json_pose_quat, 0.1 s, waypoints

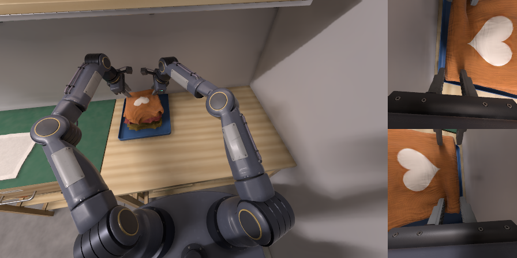R 712 136 917, 33 48 -82, 92 6 40, 29. L 708 272 919, 30 -16 -94, -96 -6 -29, 29. Base. Head -7 54. Camera 47 -7 1450, 58 -7 -81, -12 -99 0
{"right": {"position": [0.712, 0.136, 0.917], "rotation": [0.032, -0.618, -0.726, -0.301], "gripper": 0.029}, "left": {"position": [0.708, 0.272, 0.919], "rotation": [0.047, -0.709, 0.685, -0.163], "gripper": 0.029}, "base": [0.000, 0.000, 0.000], "head": [-0.119, 0.949]}

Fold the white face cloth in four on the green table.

{"right": {"position": [0.727, 0.136, 0.924], "rotation": [0.004, -0.604, -0.727, -0.326], "gripper": 0.046}, "left": {"position": [0.720, 0.274, 0.926], "rotation": [0.067, -0.703, 0.684, -0.183], "gripper": 0.045}, "head": [-0.115, 0.947]}
